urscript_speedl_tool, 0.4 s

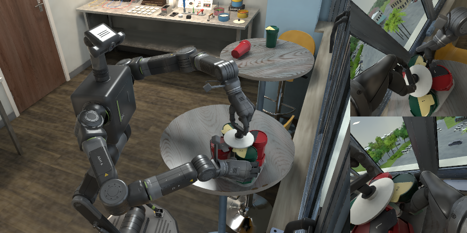R 215 883 905, 36 53 77, 91 0 -42, 64, tips 15 7 124, 21 87 125, 4 86 126, -12 86 121, -28 83 109. L 197 773 976, 0 100 0, -53 0 85, 34, tips 14 -14 124, 15 -81 126, 6 -45 63, -10 -43 56, -22 -42 51. Base. Camera 2014, -3 59 81, 100 6 0

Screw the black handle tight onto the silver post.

speedl(in_tool([0.002, 0.001, 0.000, -0.27, 0.00, 0.17]), a=5) # right
rq_move(121) # right
set_thumb([0.000, -0.058, 0.009]) # right
set_index([-0.001, 0.032, 0.003]) # right
set_middle([-0.001, 0.017, 0.002]) # right
set_ring([-0.001, 0.010, 0.000]) # right
set_little([0.000, 0.000, 0.000]) # right
speedl(in_tool([0.000, 0.000, 0.000, 0.00, 0.00, 0.00]), a=5) # left
rq_move(160) # left
set_thumb([0.008, 0.074, 0.016]) # left
set_index([-0.009, -0.081, 0.016]) # left
set_middle([0.000, 0.000, 0.000]) # left
set_ring([0.000, 0.000, 0.000]) # left
set_little([0.000, 0.000, 0.000]) # left
set_base([0.000, 0.000, 0.000])
